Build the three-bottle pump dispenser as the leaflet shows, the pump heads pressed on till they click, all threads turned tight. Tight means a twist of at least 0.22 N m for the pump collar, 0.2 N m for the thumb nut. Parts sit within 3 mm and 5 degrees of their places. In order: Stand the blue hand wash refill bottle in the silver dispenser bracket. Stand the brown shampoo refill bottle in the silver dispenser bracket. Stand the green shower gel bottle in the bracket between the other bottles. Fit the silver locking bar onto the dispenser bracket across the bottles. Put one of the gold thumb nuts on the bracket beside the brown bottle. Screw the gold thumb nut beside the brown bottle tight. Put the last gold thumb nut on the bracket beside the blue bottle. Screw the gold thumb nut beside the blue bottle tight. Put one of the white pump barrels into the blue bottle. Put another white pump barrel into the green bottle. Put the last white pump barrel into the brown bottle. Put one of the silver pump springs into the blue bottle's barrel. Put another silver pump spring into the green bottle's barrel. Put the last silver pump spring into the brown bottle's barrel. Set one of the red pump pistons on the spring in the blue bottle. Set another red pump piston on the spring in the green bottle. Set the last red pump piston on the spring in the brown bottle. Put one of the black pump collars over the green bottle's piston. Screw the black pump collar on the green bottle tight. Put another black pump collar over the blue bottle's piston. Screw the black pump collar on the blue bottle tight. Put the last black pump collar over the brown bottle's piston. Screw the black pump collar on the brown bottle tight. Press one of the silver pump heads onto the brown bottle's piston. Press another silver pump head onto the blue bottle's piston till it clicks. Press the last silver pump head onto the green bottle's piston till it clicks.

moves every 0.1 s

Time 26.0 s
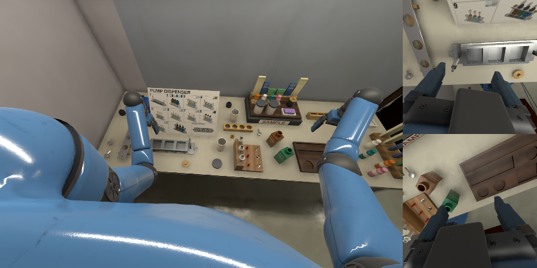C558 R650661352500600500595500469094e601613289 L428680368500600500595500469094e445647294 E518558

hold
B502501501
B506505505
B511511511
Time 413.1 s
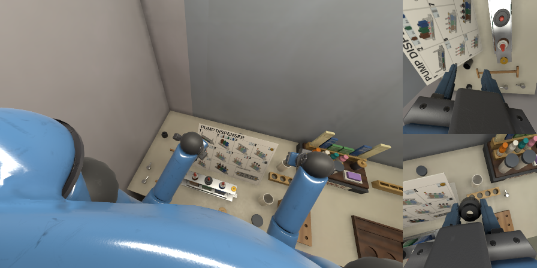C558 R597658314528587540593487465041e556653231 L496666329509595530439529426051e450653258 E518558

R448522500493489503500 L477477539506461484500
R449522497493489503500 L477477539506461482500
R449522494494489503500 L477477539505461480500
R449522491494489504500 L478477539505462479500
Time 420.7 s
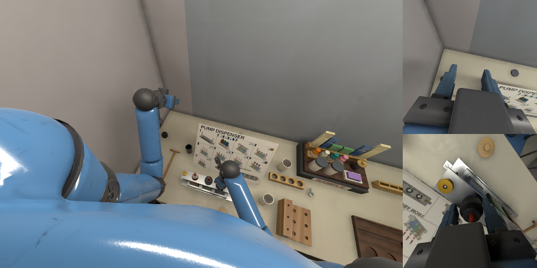C558 R528706300500600500418500442050e556653226 L466635381519571568596500473051e453650285 E518558

hold
hold
R500499499500476500500
R500499498500452500500
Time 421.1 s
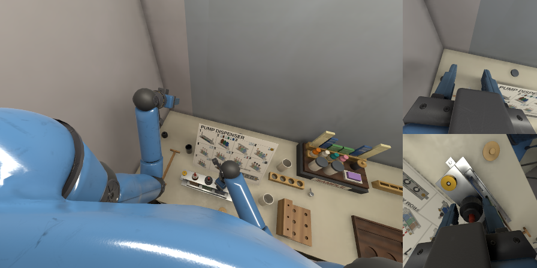C558 R528706300500600500435500424050e556653225 L466635381519571568596500473051e453650285 E518558

R500499498500445500500
R500499499500444500500
R500500499500444500500
R500500500500444500500
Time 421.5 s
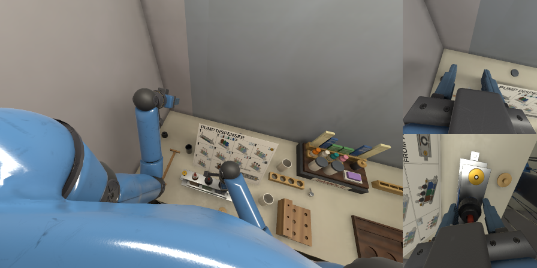C558 R528706300500600500514500401050e557653225 L466635381519571568596500473051e453650285 E518558

R500500500500444500500
R500500500500443500500
R500500500500443500500
R500499500500444500500
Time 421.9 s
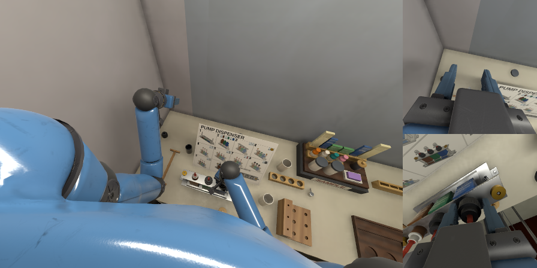C558 R528706300500600500584500446050e557653225 L466635381519571568596500473051e453650285 E518558

R500499500500444500500
R500500500500444500500
R500500500500444500500
R500500500500444500500
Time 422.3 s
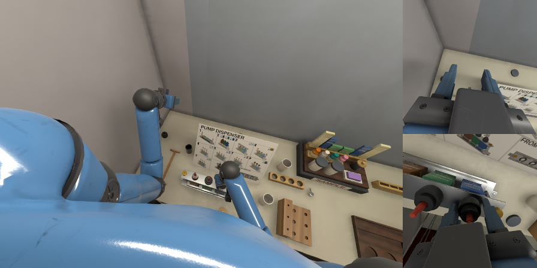C558 R528706300500600500596500528050e557653225 L466635381519571568596500473051e453650285 E518558

R500500500500444500500
R500500499500444500500
R500500499500444500500
R500499500500444500500
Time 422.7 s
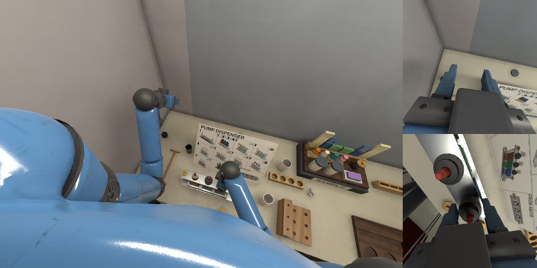C558 R528706299500600500541500591050e557653225 L466635381519571568596500473051e453650285 E518558

R500499500500444500500
R500500500500444500500
R500500500500443500500
R500500500500443500500
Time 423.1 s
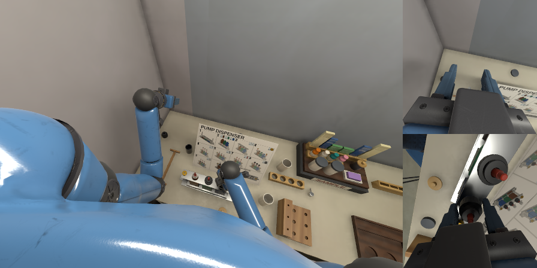C558 R528706300500600500458500591050e557653225 L466635381519571568596500473051e453650285 E518558

R500500500500444500500
R500500500501444500500
R500499500501444500500
R500499500500447500486
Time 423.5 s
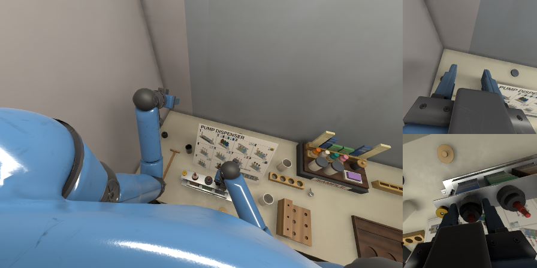C558 R528706300500600500404500528050e557653225 L466635381519571568596500473051e453650285 E518558

R500500500500465500500
R500500500500484500500
hold
R500500500500499500500
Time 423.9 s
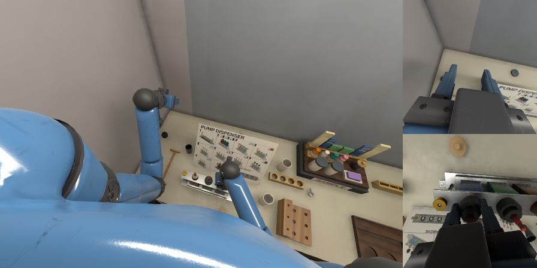C558 R528706300500600500400500505041e557653225 L466635381519571568596500473051e453650285 E518558

hold
hold
R500500500500500500492
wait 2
R500500500500524500500
R500500500500548500500
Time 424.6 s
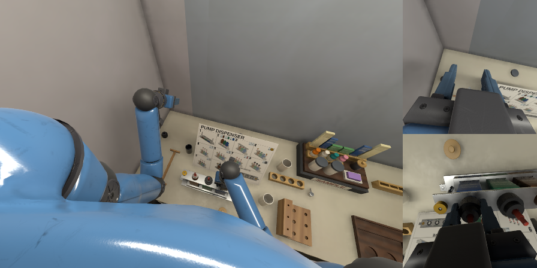C558 R528706300500600500404500529041e557653225 L466635381519571568596500473051e453650285 E518558

R500500500500555500500
R500500500500556500500
R500500500500556500500
R500500500500556500500
